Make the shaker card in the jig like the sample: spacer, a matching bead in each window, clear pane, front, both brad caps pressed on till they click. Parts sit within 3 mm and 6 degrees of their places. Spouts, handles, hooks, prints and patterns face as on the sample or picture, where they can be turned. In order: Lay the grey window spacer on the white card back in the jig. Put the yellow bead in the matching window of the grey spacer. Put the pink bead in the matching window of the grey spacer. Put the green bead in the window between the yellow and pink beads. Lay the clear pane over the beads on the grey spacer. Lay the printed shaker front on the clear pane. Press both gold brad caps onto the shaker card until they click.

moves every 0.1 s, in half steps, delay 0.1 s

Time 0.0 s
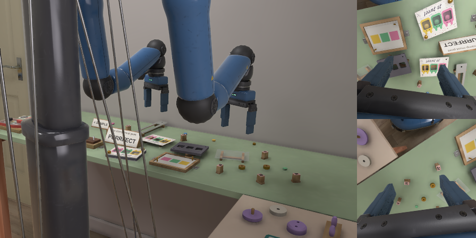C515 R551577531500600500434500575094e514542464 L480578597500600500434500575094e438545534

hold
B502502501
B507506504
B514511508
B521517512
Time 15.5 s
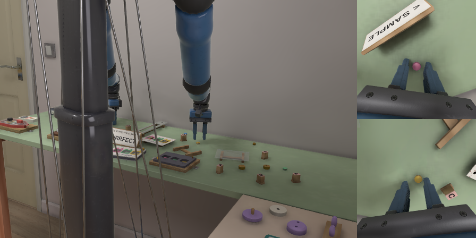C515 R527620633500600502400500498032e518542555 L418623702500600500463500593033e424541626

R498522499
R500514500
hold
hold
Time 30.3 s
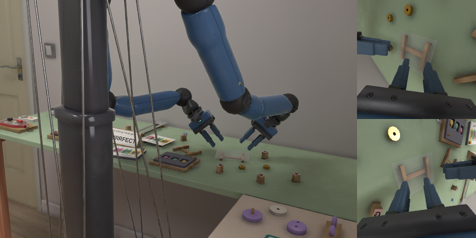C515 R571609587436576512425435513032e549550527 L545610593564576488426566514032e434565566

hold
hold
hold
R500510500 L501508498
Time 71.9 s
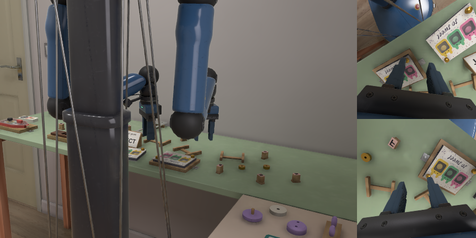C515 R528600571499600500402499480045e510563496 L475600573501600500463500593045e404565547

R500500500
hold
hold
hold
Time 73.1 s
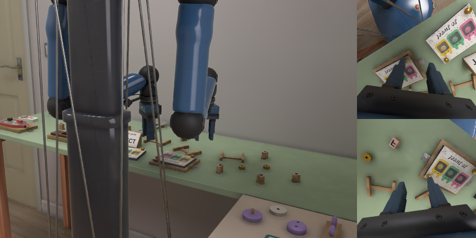C515 R528600571500600500402500480045e510563497 L475600573500600500463500593045e404565547

done
